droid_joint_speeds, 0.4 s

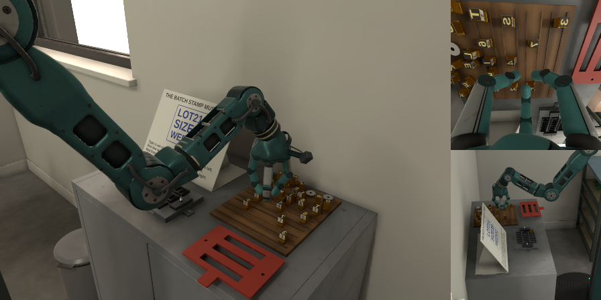R joints -5 25 95 -13 -85 -165, 556 16 973, -5 -3 -100, -97 24 4, 23, tips 0 -20 153, 17 10 153, -17 10 152. Torso joints 763. Base. Camera 89 -520 1426, 49 76 -43, 84 -54 0

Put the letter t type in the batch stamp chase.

[0.34, 0.47, -0.92, 0.19, 0.55, -0.09, 0.84, 0.000, 0.000, 0.000, 0.000, 0.000, 0.000, 0.000, 0.000, 0.000, 0.000, 0.000, 0.000, 0.000]
